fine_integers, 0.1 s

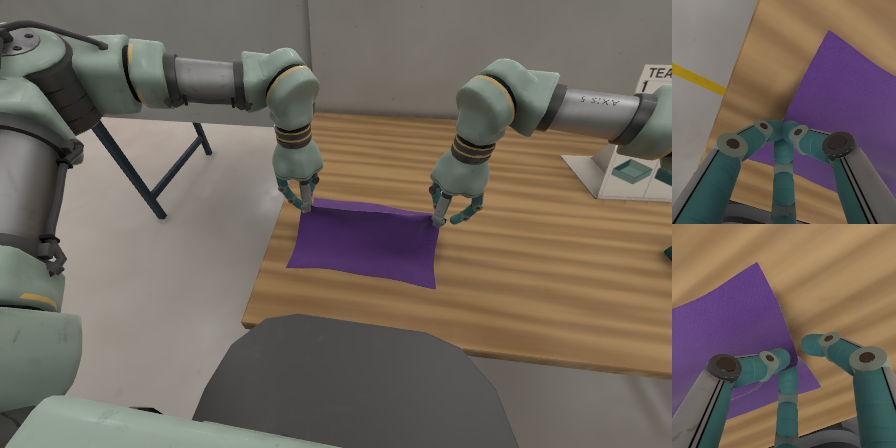R 499 -146 877, 0 0 -100, -87 -49 0, 12, tips 0 -3 143, 23 13 147, -9 10 142. L 497 143 878, 0 0 -100, 86 -51 0, 0, tips 0 5 147, 5 -3 148, -9 -6 147. Base. Head 9 49. Camera 104 12 1277, 65 10 -75, 15 -99 0
49933,-14591,87720,-27137,15803,-25,1202,0,-294,14297,2273,1267,14680,-888,960,14198,49691,14254,87795,27249,15616,-43,0,0,526,14704,530,-350,14792,-933,-590,14725,0,0,0,1493,8492

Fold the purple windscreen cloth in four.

49934,-14603,91985,-27149,15801,-9,0,0,811,13586,2264,1342,14691,-156,80,13663,49733,14253,92235,27261,15622,-54,2430,0,-1574,13405,-2180,1249,12601,1711,989,12739,2,-9,0,1522,8499
